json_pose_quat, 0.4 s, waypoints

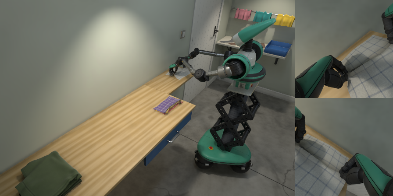R 648 -193 903, 0 8 -100, 100 -5 -1, 0, tips 14 44 123, 22 50 125, 3 51 125, -12 47 122, -28 49 110. L 665 5 899, -2 -8 -100, -99 13 1, 0, tips 16 -43 122, 21 -56 125, 4 -55 124, -13 -53 122, -28 -55 109. Base. Camera -305 1789 1924, 49 -67 -56, -80 -60 1
{"right": {"position": [0.648, -0.193, 0.903], "rotation": [0.032, -0.724, -0.689, -0.027], "gripper": 0.000, "thumb": [0.014, 0.044, 0.123], "index": [0.022, 0.050, 0.125], "middle": [0.003, 0.051, 0.125], "ring": [-0.012, 0.047, 0.122], "little": [-0.028, 0.049, 0.110]}, "left": {"position": [0.665, 0.005, 0.899], "rotation": [0.032, 0.657, -0.753, 0.023], "gripper": 0.000, "thumb": [0.016, -0.043, 0.122], "index": [0.021, -0.056, 0.125], "middle": [0.004, -0.055, 0.124], "ring": [-0.013, -0.053, 0.122], "little": [-0.028, -0.055, 0.109]}, "base": [0.000, 0.000, 0.000]}

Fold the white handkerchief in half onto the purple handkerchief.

{"right": {"thumb": [0.017, 0.057, 0.118], "index": [0.020, 0.042, 0.123], "middle": [0.004, 0.047, 0.123], "ring": [-0.012, 0.048, 0.122], "little": [-0.028, 0.049, 0.109]}, "left": {"position": [0.665, 0.005, 0.901], "thumb": [0.016, -0.050, 0.119], "index": [0.020, -0.048, 0.122], "middle": [0.004, -0.053, 0.124], "ring": [-0.013, -0.051, 0.122], "little": [-0.028, -0.054, 0.109]}}
